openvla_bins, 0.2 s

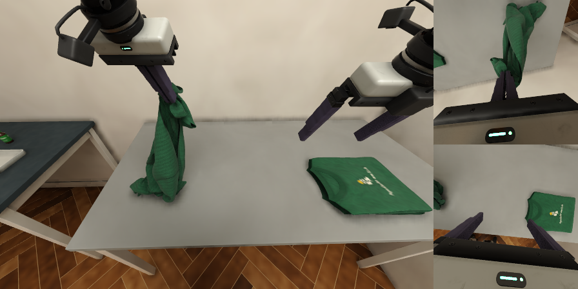R 278 -24 347, 0 48 88, 100 0 0, 128. L -122 -125 375, 11 32 94, -99 -8 14, 3. Base. Head 0 42. Camera 1372, 0 -74 -67

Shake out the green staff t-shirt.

128 128 128 128 128 128 255 134 100 113 146 134 132 0 128 128 128 128 128
